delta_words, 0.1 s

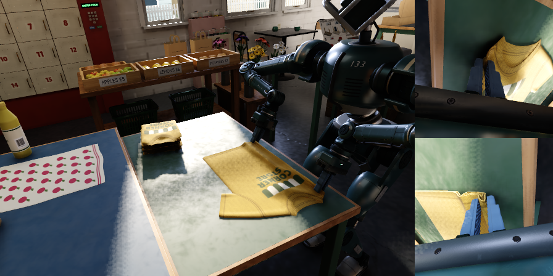R 173 597 1066, -45 87 -21, 79 50 36, 12. L 333 599 716, -46 86 -21, -78 -50 -37, 6. Base. Camera 618, -3 47 88, 100 7 0

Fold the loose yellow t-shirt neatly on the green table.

R right 0 tipaway 0 open 6 L right 0 tipaway 0 open 6 B500500500
